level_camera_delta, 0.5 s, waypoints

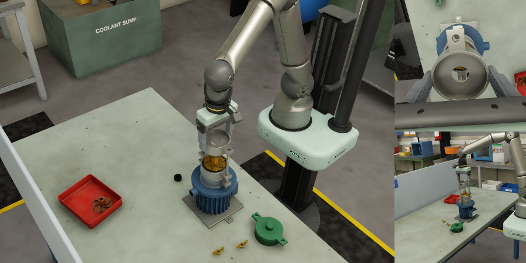R 58 825 896, 0 100 0, -80 0 -60, 86. Base. Camera 1117, 0 66 75, 100 -1 0

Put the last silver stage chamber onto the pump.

R499509501500501500490 B500500500
